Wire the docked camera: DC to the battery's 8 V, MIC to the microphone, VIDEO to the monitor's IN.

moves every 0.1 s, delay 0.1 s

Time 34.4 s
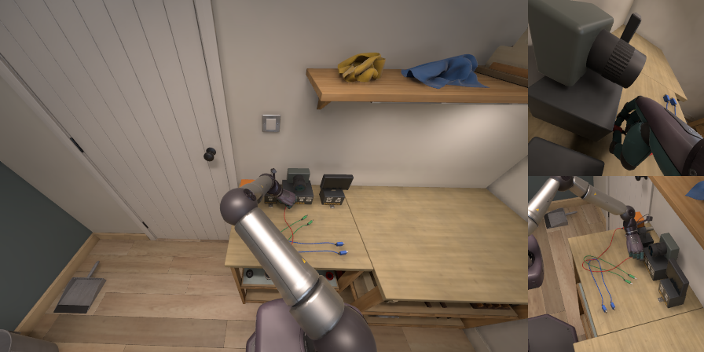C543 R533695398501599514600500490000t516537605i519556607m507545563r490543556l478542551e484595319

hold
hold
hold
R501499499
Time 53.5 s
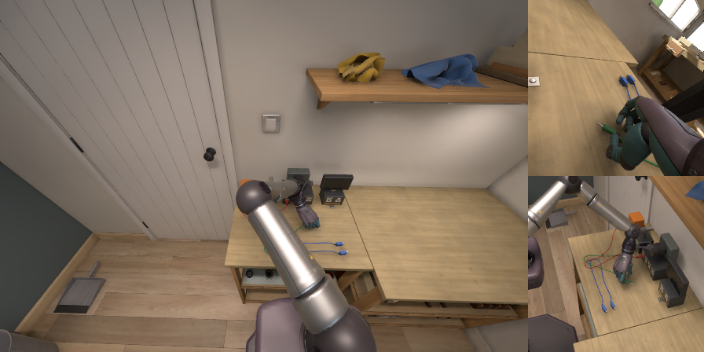C543 R559700372511599508563499422008t517530606i518564608m506543574r490540566l478539559e494598328

R501509499501500500500
R500506499
hold
hold
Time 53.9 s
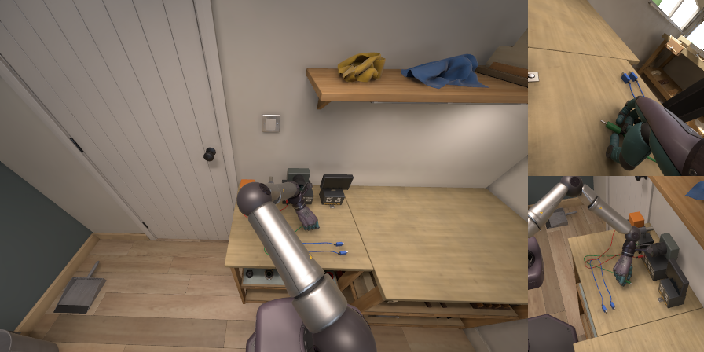C543 R559703372511599509563499422008t517530606i518564608m506543574r490540566l478539559e494599328

Rt501500500
Rt500504500i500495500
R501500500
Rt500504500
Ri500495500
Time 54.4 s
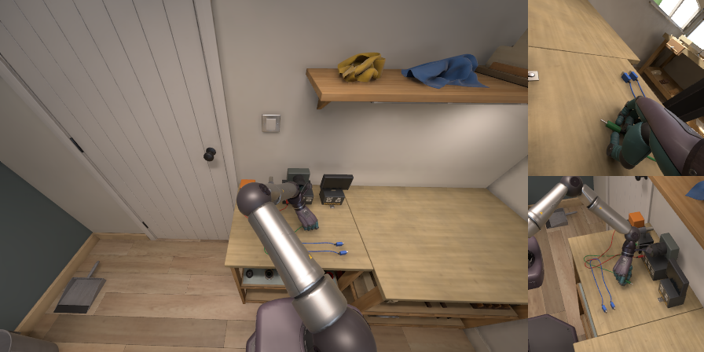C543 R559703372511599509563500422003t517534606i518560608m506543574r490540566l478539559e494600328

Rt500502500i500495500
R501500499t500497500i500497500
Rt501505497i501494496m500500499r500500499l501500499
Rt502514492i503487491m500500497r500500497l501500497
